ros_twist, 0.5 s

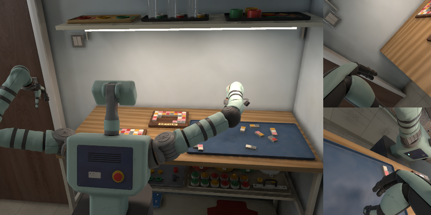R 482 -493 911, 7 -5 -100, -76 65 -8, 31, tips 12 18 105, 17 61 105, 3 62 105. L 333 418 1092, 0 0 -100, -100 0 0, 81, tips 13 10 103, 18 -89 104, 3 -90 105. Base. Camera -879 -377 1643, 90 14 -41, 14 -99 -3

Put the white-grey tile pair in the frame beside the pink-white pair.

right_twist: {linear: {x: -0.151, y: -0.217, z: -0.033}, angular: {x: 0.07, y: 0.11, z: 0.74}}
right_gripper: {position: 0.031}
right_thumb: {thumb_x: 0.000, thumb_y: 0.000, thumb_z: 0.000}
right_index: {index_x: 0.000, index_y: 0.000, index_z: 0.000}
right_middle: {middle_x: 0.000, middle_y: 0.000, middle_z: 0.000}
left_twist: {linear: {x: 0.000, y: -0.001, z: 0.000}, angular: {x: 0.00, y: 0.00, z: 0.00}}
left_gripper: {position: 0.081}
left_thumb: {thumb_x: 0.000, thumb_y: 0.000, thumb_z: 0.000}
left_index: {index_x: 0.000, index_y: 0.000, index_z: 0.000}
left_middle: {middle_x: 0.000, middle_y: 0.000, middle_z: 0.000}
cmd_vel: {linear: {x: 0.000, y: 0.000}, angular: {z: 0.000}}
